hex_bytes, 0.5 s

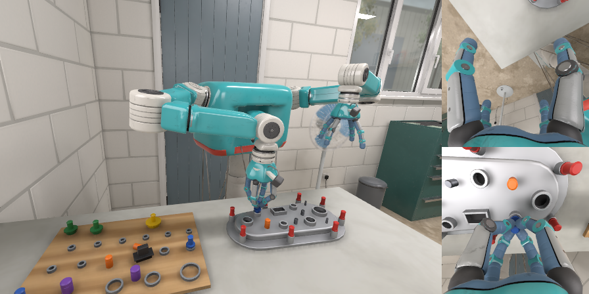R 116 308 527, -1 100 0, -85 -1 52, 5, tips 0 -10 122, 9 0 122, 0 9 122, -9 0 123. L 417 161 705, 0 100 0, -86 0 -50, 126, tips 0 73 123, 73 0 123, 0 -73 123, -73 0 123. Base. Camera 1253, 1 27 96, 100 -4 0

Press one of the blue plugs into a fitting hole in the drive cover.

80481B8A77F4811801FFF800800800800800800800800800800800800800800800800800800000800800800800800800800800800800800800800800800
